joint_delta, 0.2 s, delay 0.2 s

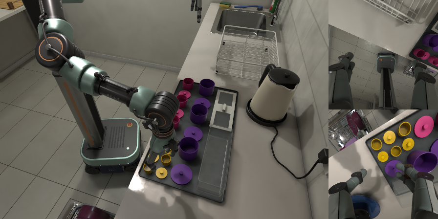R joints 9 56 59 56 -82 -70, 399 -664 126, 0 0 -100, 71 70 0, 65, tips 0 -46 146, 12 35 147, -12 36 147. L joints 49 -18 65 -13 -115 98, 619 88 291, 0 0 -100, 0 -100 0, 126, tips 0 75 145, 12 -74 147, -12 -74 147. Torso joints 944. Base. Camera 385 -1008 726, 4 68 -73, 100 -6 0

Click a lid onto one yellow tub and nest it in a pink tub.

R525465442469529631468t500517500i500482500m500482500 L500500499500500500500 B500500500
